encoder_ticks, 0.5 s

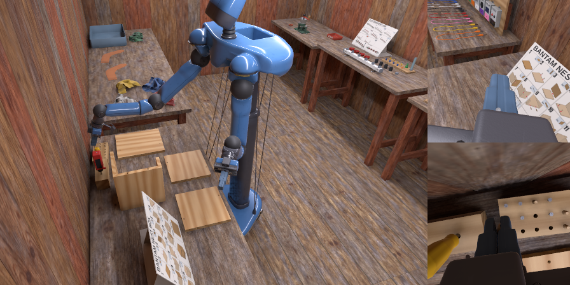R joints 6 45 54 -4 -79 7, 753 -299 172, 33 -11 -94, -22 -97 3, 6. L joints 49 -4 142 3 -64 -2, 397 559 386, 67 69 -27, 72 -70 0, 0. Torso joints 696. Base. Camera 903 1348 1300, -41 -69 -60, -87 50 2
2113,2562,2659,2000,1147,2125,6,2601,2004,3661,2083,1325,2024,0,696,0,0,2048

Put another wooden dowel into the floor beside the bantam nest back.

1992,2637,2694,1942,1052,2230,0,2602,2004,3661,2084,1325,2023,0,696,0,0,2048
